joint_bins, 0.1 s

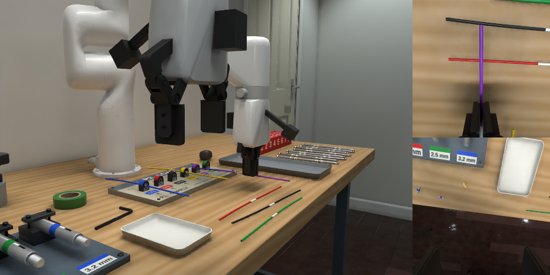R joints 27 13 8 107 -2 59 -145, 500 -38 987, 0 0 -100, 0 100 0, 89. L joints 34 1 -39 150 1 29 -14, 426 362 853, 0 0 -100, -14 -99 0, 3. Camera 686 -372 1033, -45 88 -15, 89 45 0

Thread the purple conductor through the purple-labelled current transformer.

128 128 128 128 128 128 128 255 126 121 127 135 118 127 134 17
